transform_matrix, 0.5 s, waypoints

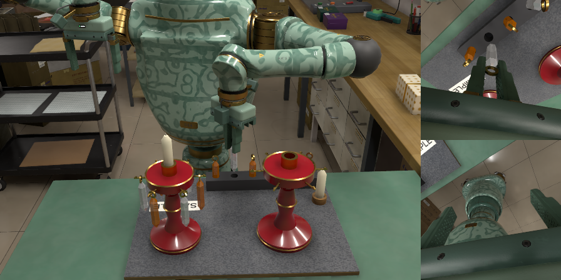R 383 -151 322, 0 0 -100, 0 -100 0, 110. L 393 203 145, 1 -1 -100, 56 83 0, 16. Base. Camera 1252 421 670, -83 -26 -50, -29 96 -3
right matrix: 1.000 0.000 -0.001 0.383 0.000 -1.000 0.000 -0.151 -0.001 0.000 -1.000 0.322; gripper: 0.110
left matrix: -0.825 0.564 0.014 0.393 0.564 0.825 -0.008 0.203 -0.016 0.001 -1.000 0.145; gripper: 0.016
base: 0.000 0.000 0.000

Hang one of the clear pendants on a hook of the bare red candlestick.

left matrix: -0.582 0.813 0.012 0.473 0.813 0.582 -0.001 0.216 -0.008 0.009 -1.000 0.185; gripper: 0.009
